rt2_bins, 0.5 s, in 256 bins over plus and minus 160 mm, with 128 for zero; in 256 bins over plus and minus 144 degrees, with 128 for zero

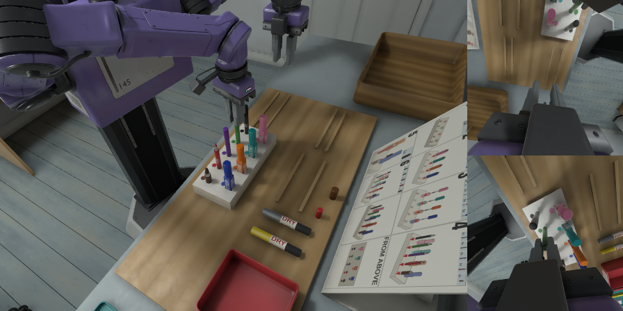R 383 75 140, 0 0 -100, 100 -6 0, 12. L 392 256 225, 0 0 -100, -98 -20 0, 25. Base. Camera 773 -312 610, -49 46 -74, 74 67 -7

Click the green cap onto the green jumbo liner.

0 128 128 138 128 128 128 255 128 128 128 128 128 128 187 128 128 128
